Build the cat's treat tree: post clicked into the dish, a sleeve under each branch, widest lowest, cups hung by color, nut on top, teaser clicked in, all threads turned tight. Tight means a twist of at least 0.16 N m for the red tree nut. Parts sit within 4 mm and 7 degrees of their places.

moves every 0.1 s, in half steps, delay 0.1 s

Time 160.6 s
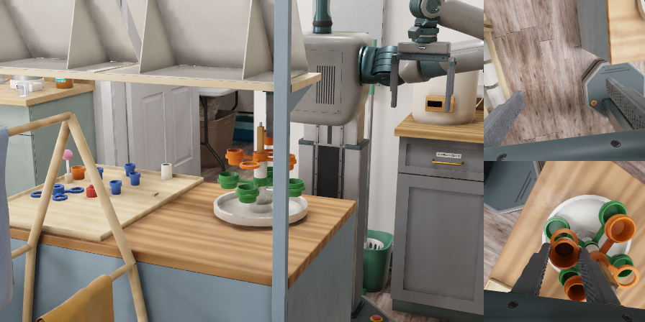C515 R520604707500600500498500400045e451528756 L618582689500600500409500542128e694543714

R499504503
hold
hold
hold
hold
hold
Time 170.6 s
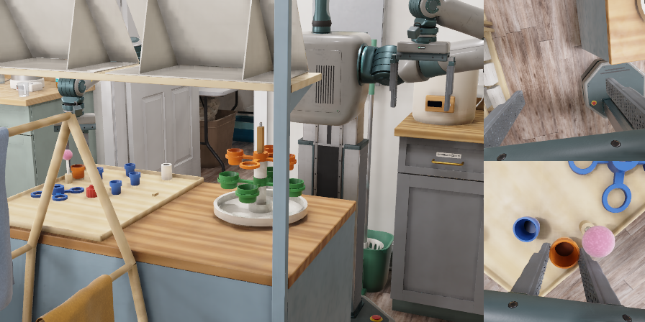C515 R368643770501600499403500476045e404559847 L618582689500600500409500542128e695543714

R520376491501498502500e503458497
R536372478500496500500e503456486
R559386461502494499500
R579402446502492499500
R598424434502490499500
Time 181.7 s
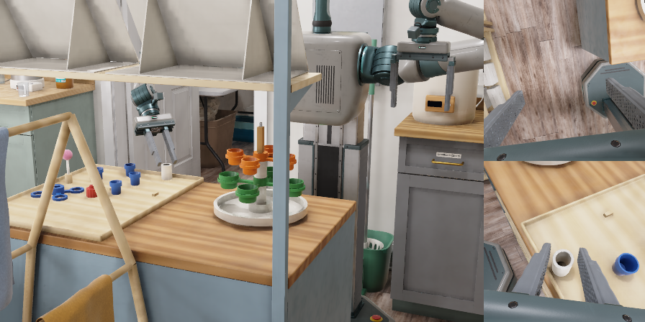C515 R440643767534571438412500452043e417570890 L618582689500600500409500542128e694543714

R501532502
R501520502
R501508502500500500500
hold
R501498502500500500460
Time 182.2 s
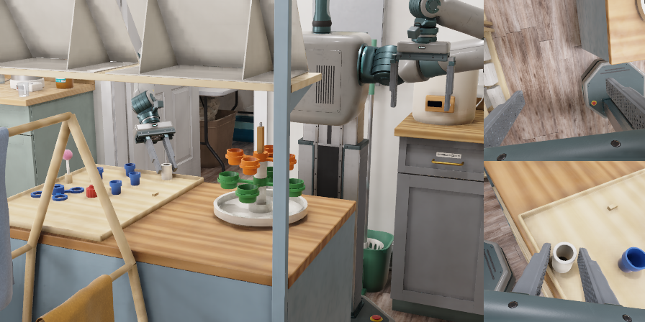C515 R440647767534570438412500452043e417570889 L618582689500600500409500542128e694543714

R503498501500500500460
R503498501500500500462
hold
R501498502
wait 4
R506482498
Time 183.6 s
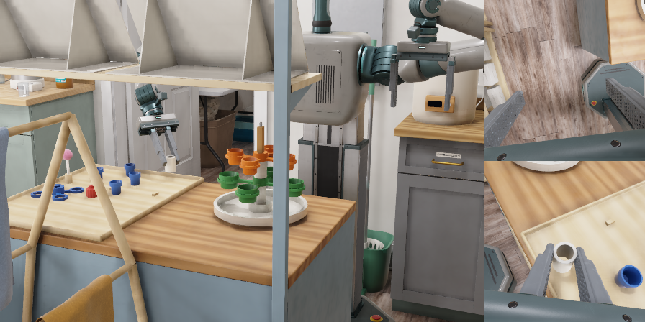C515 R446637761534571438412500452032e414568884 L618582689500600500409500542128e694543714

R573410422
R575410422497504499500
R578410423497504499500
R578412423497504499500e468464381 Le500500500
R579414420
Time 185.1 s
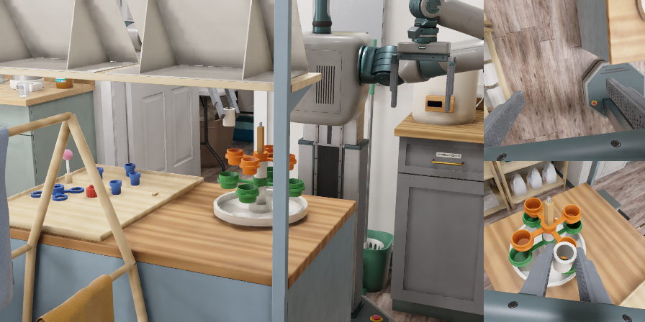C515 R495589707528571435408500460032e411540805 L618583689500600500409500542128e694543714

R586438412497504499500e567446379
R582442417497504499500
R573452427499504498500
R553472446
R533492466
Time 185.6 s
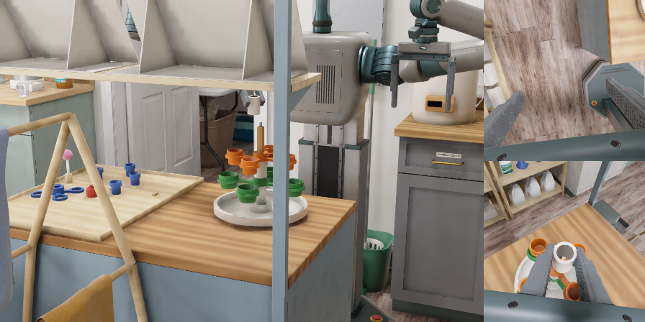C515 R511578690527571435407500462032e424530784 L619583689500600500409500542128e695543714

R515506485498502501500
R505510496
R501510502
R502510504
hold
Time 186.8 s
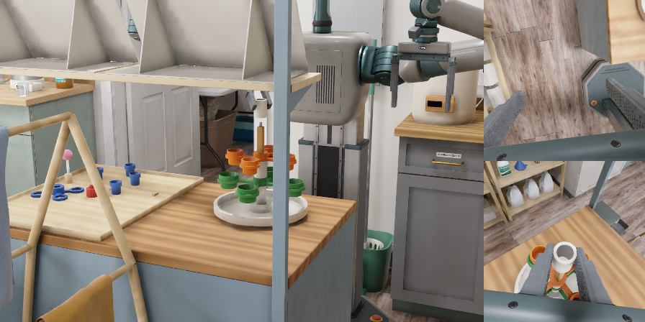C515 R513581688526571434407500463032e426531780 L619583689500600500409500542128e695543714

R497498503
R495498504
hold
R498498505
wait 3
R501506502
R502516504
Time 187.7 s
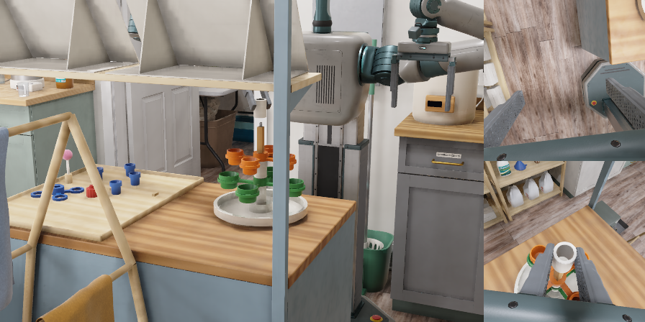C515 R513581688526571434407500463032e425532781 L619583689500600500409500542128e695543714

R502522504e501512493
R502524504e500510496
R501522502
R499522503
R499520503
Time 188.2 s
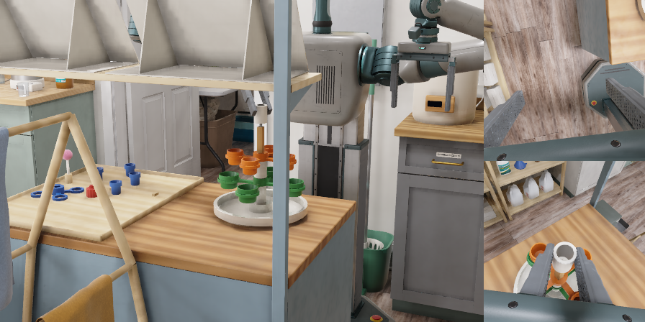C515 R513586688526570434407500463032e425534780 L619583689500600500409500542128e695543714

R500518504
R500512504
hold
hold
hold
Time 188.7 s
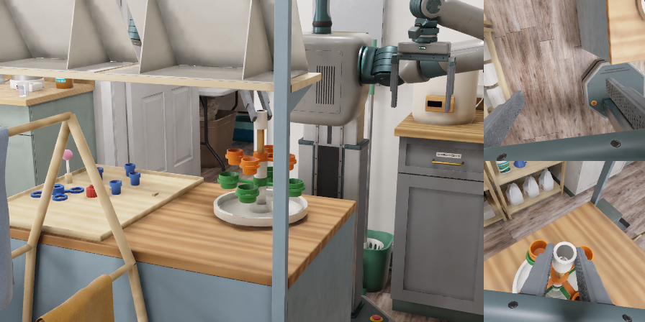C515 R514589688526570434407500463032e425536779 L619583689500600500409500542128e695543714

R499514503
R499534503
R499556503
R499568503e494546487
R499564503e495540489
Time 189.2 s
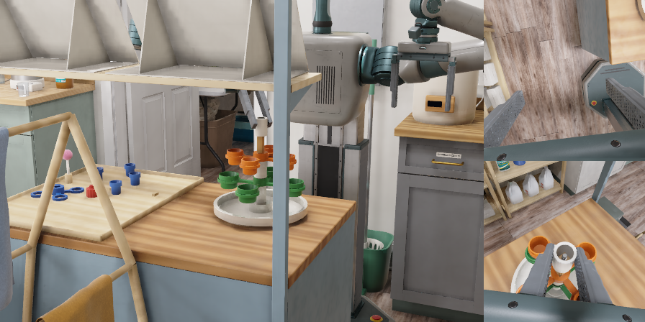C515 R514596688526571434407500463032e424541778 L619583689500600500409500542128e695543714

R500552504
R500536504
R500526504
R499514503
hold
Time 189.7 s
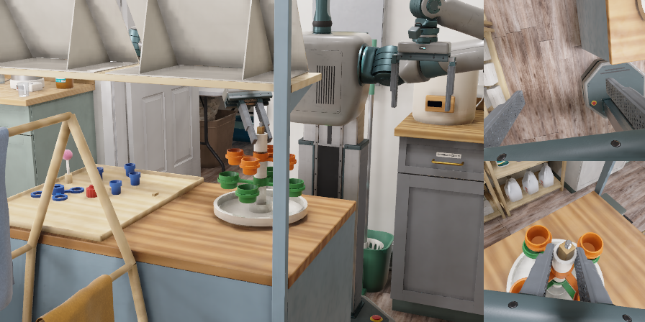C515 R514605688526570434407500463032e424546776 L619583689500600500409500542128e695543714

hold
hold
hold
R499498503502500499511
hold
hold
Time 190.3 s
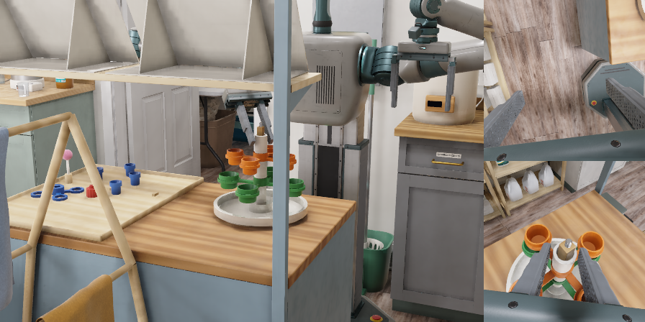C515 R514605688526571435407500463043e424546776 L619583689500600500409500542128e695543714

hold
R496492511
R492478521
R481464537
R467454554500502500500
R441460560506506499500e462468573
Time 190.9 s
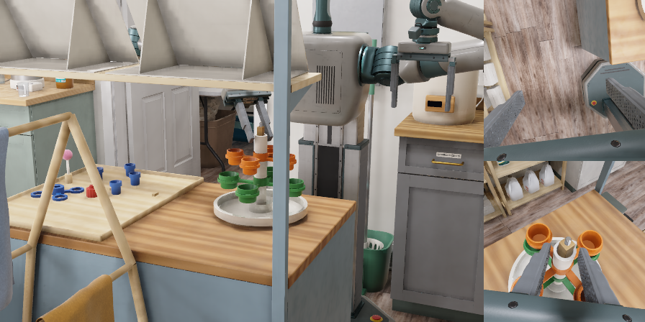C515 R512602691526571435407500463043e421544781 L619583689500600500409500542128e695543714

R413480562511512500500e457474586
R390502559517516499500
R374516557520518500500
R368520557522518499500
R368520557522520499500e463510597
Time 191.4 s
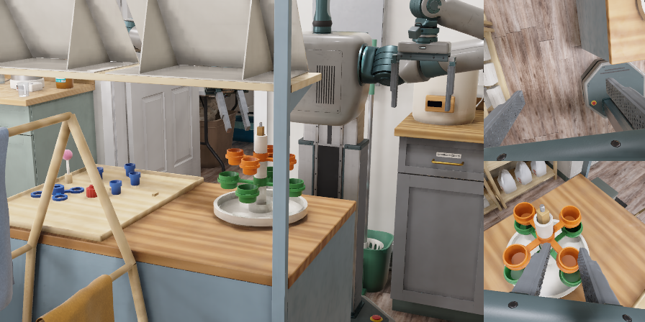C515 R492600703520577439404504472043e412542801 L619583689500600500409500542128e695543714

R368520557522520501500e468508592
R368520557522520501500e475510587
R367524555522520501500e479514581
R366526554522520499500e482518575
R367528549522520499500e487518565
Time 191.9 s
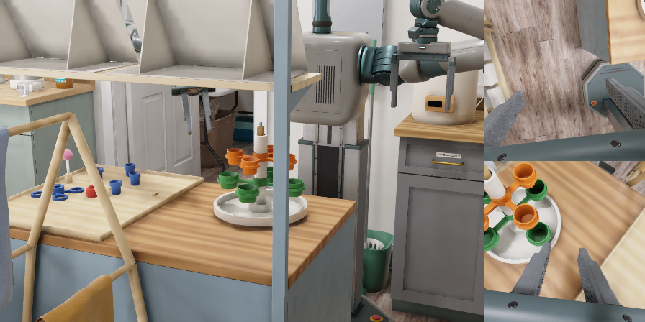C515 R465604714513585449401507487043e406545820 L619583689500600500409500542128e695543714

R366530543522520499500e490516552
R366534538522520501500
R366536534522520501500
R367540529522520501500
R364542524520520502500
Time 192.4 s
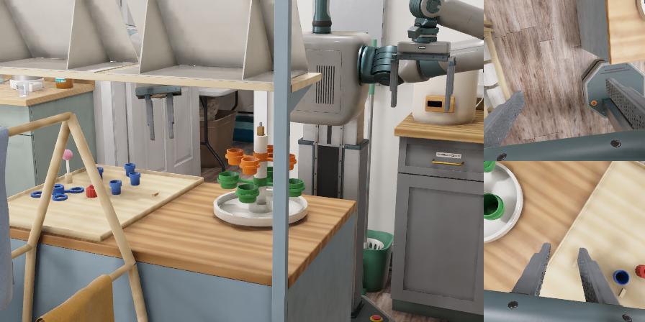C515 R437611722507592462400509502043e405549829 L618582689500600500409500542128e695543714

R365546520520518502503
R366548517520518502500e500510485
R368548513520518500500e501506473
R368546513520520500500
R368546513520520502500
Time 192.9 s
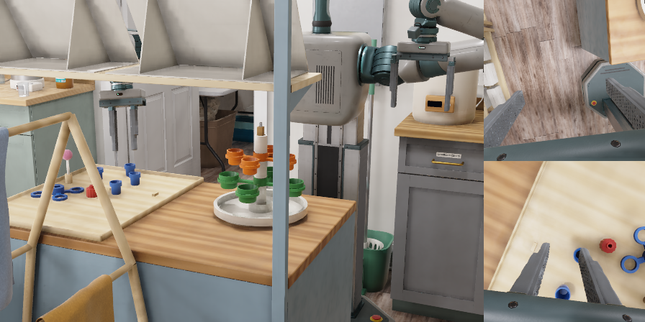C515 R411620726504596474401508515046e404551829 L618582689500600500409500542128e695543714

R368546513520520502500
R370546513519518503500
R368548513519518503500
R370546513519518503503
R374544511519518503500
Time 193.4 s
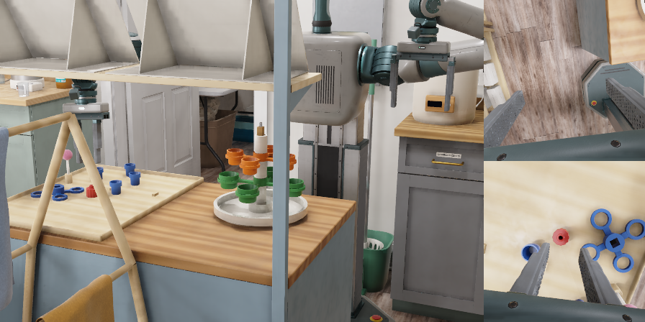C515 R384631728502599488404505529046e405554819 L618582689500600500409500542128e695543714

R389538511517516504500
R414530507514514503500
R443518505
R471508504
R489502500502502504500
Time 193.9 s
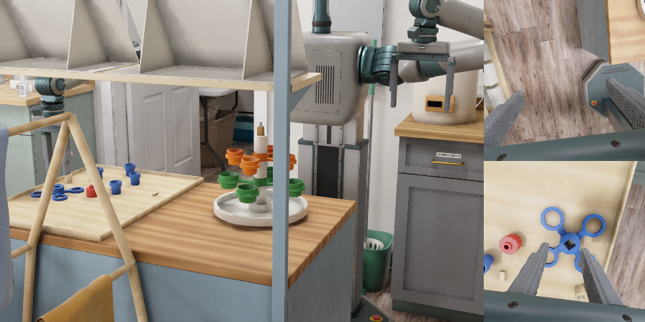C515 R362639730502600499408502540049e410561800 L618583689500600500409500542128e695543714

hold
hold
hold
hold
hold
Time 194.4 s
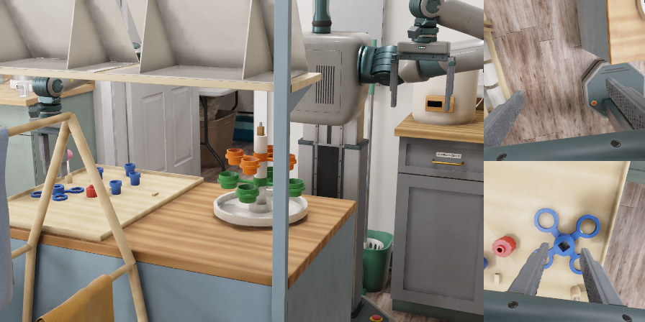C515 R361639730500600500408500540049e410561799 L618582689500600500409500542128e695543714

R503496503
R505496502
hold
hold
hold
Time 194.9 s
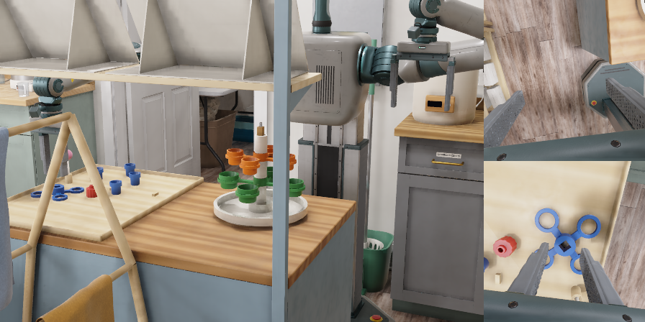C515 R361639730500600500408500540049e410561800 L618582689500600500409500542128e695543714

R502514506
R501530508
R501550508
R502558506
R502552504
R503540501
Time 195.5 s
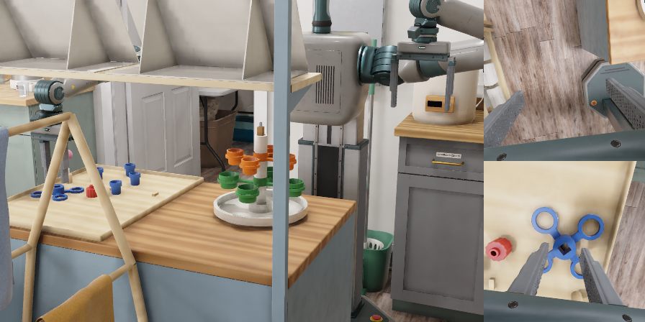C515 R361646731500600500408500540049e410564800 L618582689500600500409500542128e695543714

R503524501
hold
hold
R502498504500500500460
R502498504500500500460
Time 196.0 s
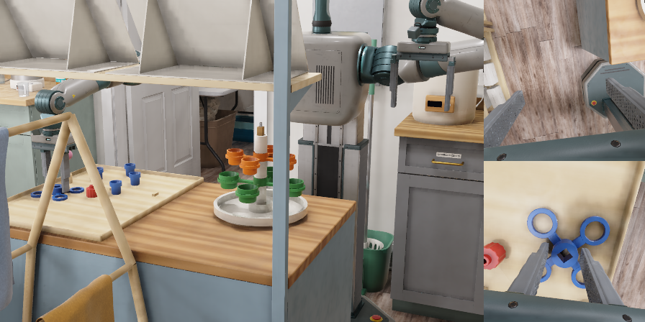C515 R361652731500600500408500540049e410567799 L618582689500600500409500542128e695543714

R502498504500500500460
R501498502500500500490
R501496502500500500490
R501496502500500500490
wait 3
R503498501
hold
hold
R503478503e500486496
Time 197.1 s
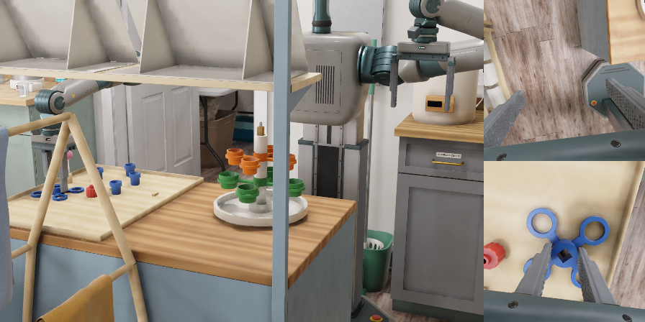C515 R361652731500600500408500540039e410567799 L618582689500600500409500542128e695543714

R508458503e500472500
R528436499500496500500
R557428495500492500500
R586424491500488500500
R607426486500484500500
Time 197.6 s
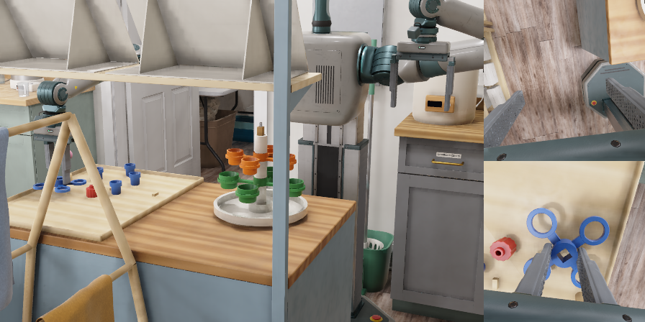C515 R365644730500600500408500539039e409561802 L618582689500600500409500542128e695543714

R620428485499482498500
R625428483501482497500
R624428483501482497500
R625428483501482497500
R626430484501482497500e509458492
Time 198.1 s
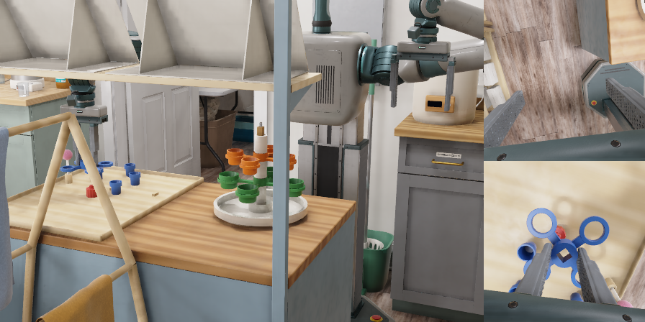C515 R388629726499600500404499527039e408551810 L618582689500600500409500542128e695543714

R626430484501482497500
R626428484501482497500
R625428483500482500500
R625428483500482500500
R625430483501482497500
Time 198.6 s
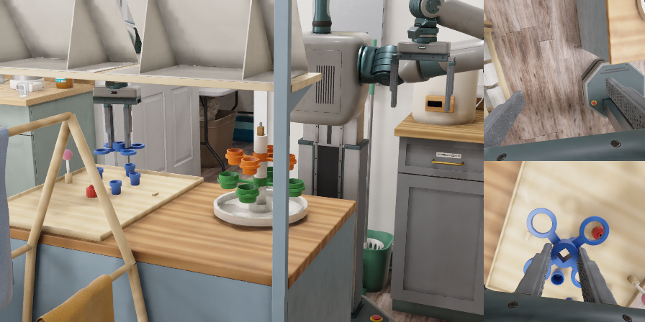C515 R413615723500600500401500515039e409543808 L618582689500600500409500542128e695543714

R624430485501482497500e527454458
R624430483501482497500
R624428483500482500500
R624430483500482500500
R625430483500482500500
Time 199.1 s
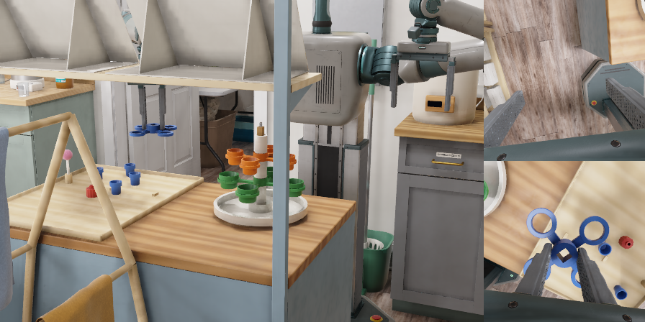C515 R442599718500600500400500500039e416531798 L618582689500600500409500542128e695543714

R625432483501482497500
R626436478501480497500e553454436
R626442474499480498500e558454433
R627450467500480500500e568456425
R628456459500480500500e574464420
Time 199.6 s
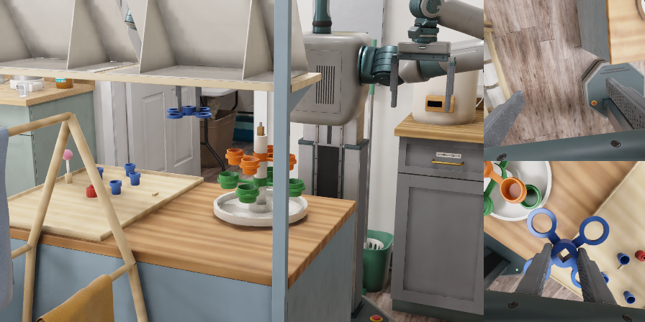C515 R468586713500600500401500487039e427522785 L618582689500600500409500542128e695543714

R628466453500480500500e580472413
R627474447499480498500e584480413
R624484440499480498500
R621492437499480498500
R616500435499482498500
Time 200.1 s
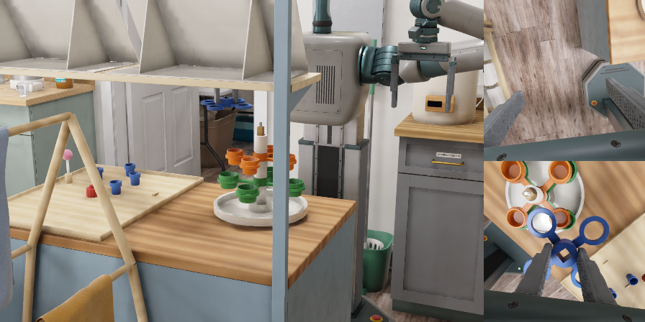C515 R492580703500600501403500474039e441517771 L619583689500600500409500542128e695543714

R605508439497484499500
R579516455497488499500
R549520472497492499500
R523518488
R507514497
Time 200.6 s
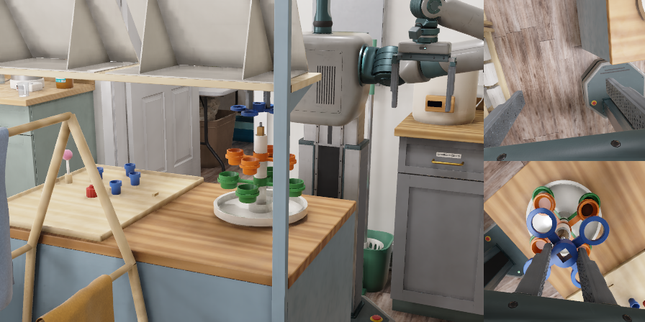C515 R512582691500600501407500464039e457519757 L619583689500600500409500542128e694543714

R501510502
R499510503
hold
hold
hold
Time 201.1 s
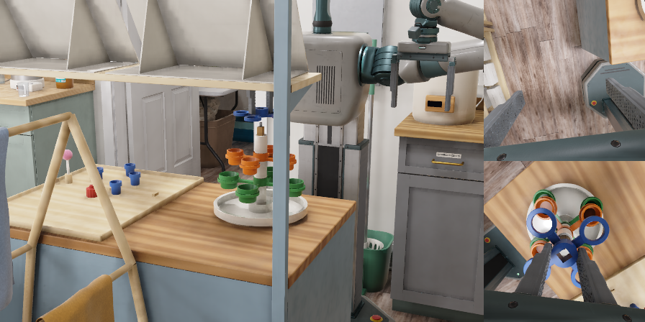C515 R513585690501600500407501463039e457520755 L619583689500600500409500542128e695543714

hold
R500498504
hold
R498498505
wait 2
R498498505
hold
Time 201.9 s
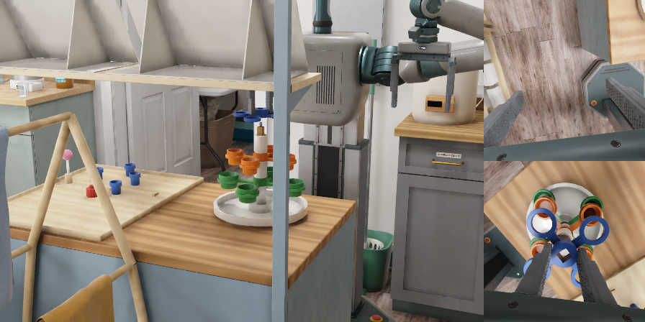C515 R512585690501600500407501463039e457520756 L619583689500600500409500542128e694543714

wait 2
R499506503501500502500
R500516500
R500524500
R500526500
R498524501498500501500
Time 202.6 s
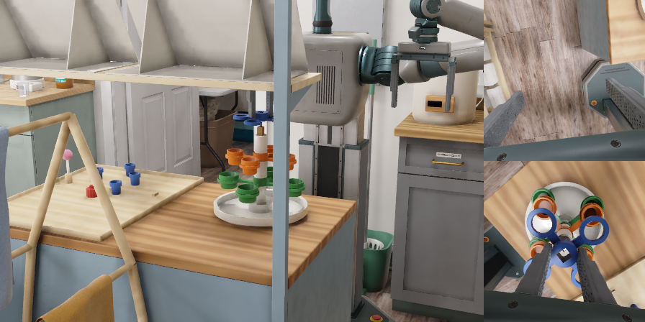C515 R513589690500600501407500463039e457522754 L619583689500600500409500542128e694543714

R499522503
R499520503
R499516503
R499510503
hold
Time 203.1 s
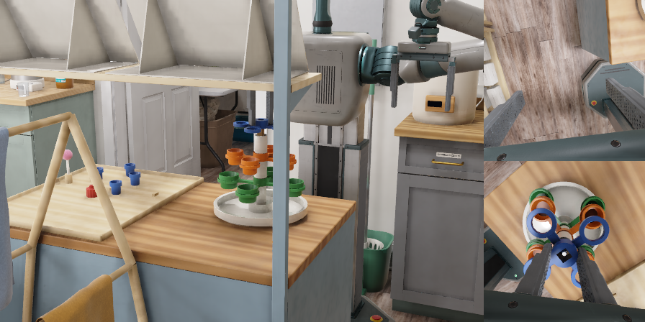C515 R513593690499600500407499463039e457524754 L619583689500600500409500542128e694543714

hold
hold
R500508504e505502496
R499516503e504506494
R499522503
R499522503
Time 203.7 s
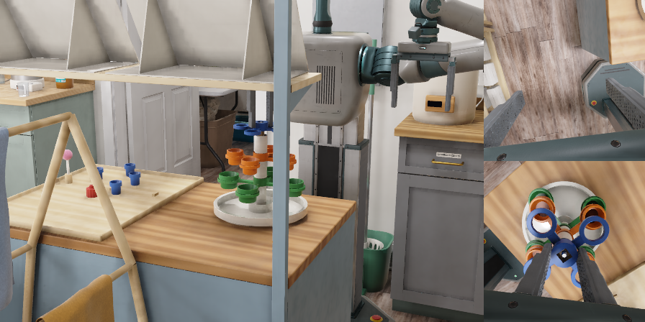C515 R513595690499600500407499463039e457524754 L619583689500600500409500542128e694543714

hold
hold
R499500503
hold
hold
hold
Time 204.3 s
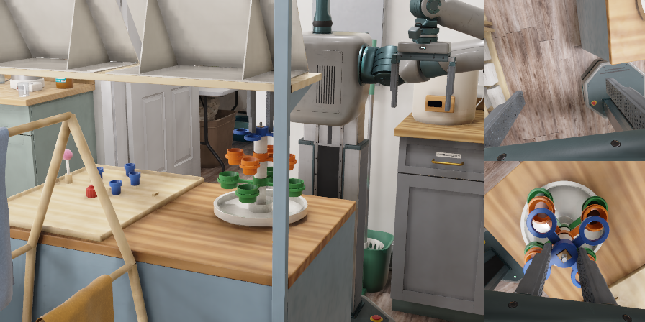C515 R513598689499600500407500463039e456526753 L619583689500600500409500542128e695543714

hold
hold
R496500502
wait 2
R498500501500500500510
hold
R499500503
hold
R500494504
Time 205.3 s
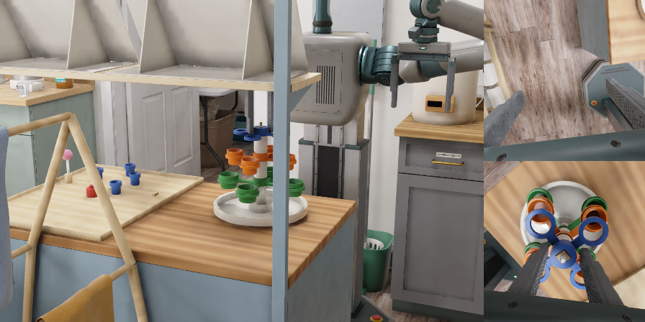C515 R512598689500600501407500463049e456526753 L619583689500600500409500542128e694543714

R498478505
R495460509
R478448525
R459446546
R432456569
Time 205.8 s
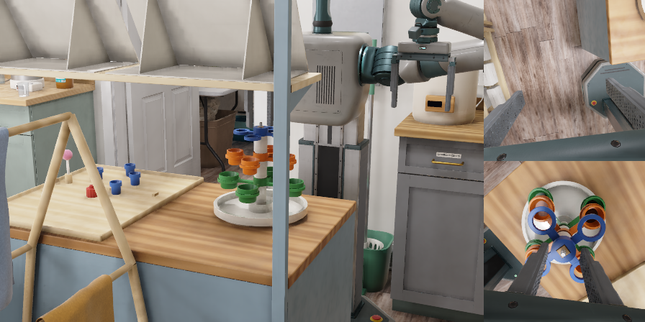C515 R511592691499600500407500463049e454522757 L619583689500600500409500542128e695543714

R410470583
R391492586e408498584
R383510581
R377528569
R377544558
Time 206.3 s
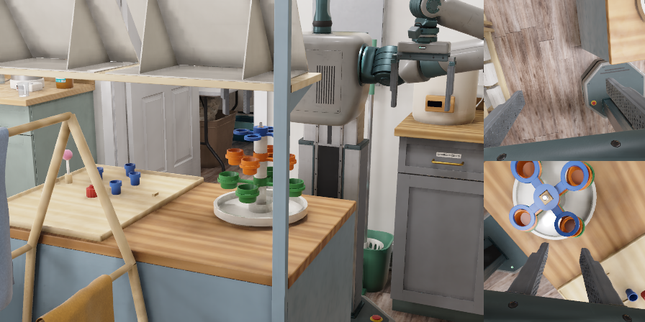C515 R491589707500600499407499463049e435522774 L618582689500600500409500542128e695543714

R377558547
R378566540
R379570533e440552563
R378572531e446550562
R379574528
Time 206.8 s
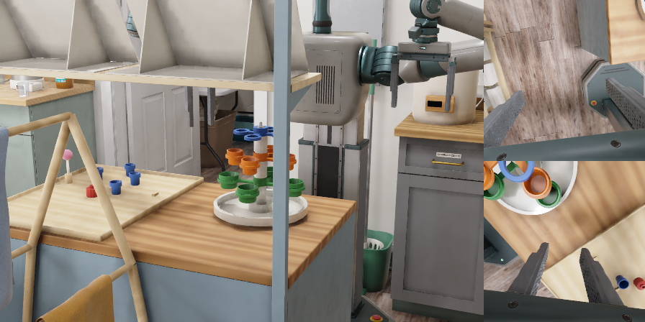C515 R466602715500600500407500463049e420533789 L619583689500600500409500542128e695543714

R380574530500500500497
R380576530498500501497
R379576528
R379574528e470546550
R379574528
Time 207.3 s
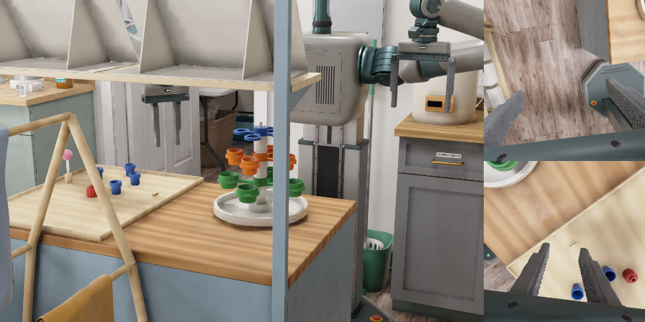C515 R441617721500600500407500463046e411544802 L618582689500600500409500542128e695543714

R379574528
R379574528
R383572527
R389568526
R407558523
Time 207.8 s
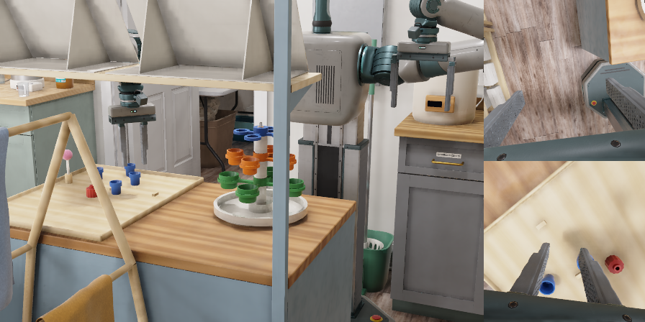C515 R416633726500600500407500463046e407553811 L618582689500600500409500542128e695543714

R432542519
R461522510
hold
R494500502
hold
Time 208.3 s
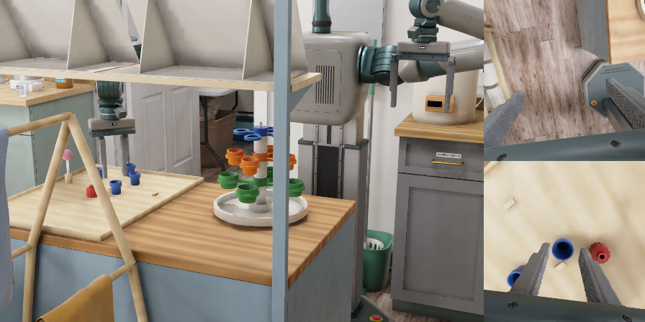C515 R405640729500600500407500463046e406557813 L618582689500600500409500542128e695543714

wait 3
R503498501
hold
hold
R505512507502502499500e502500490
R507528510
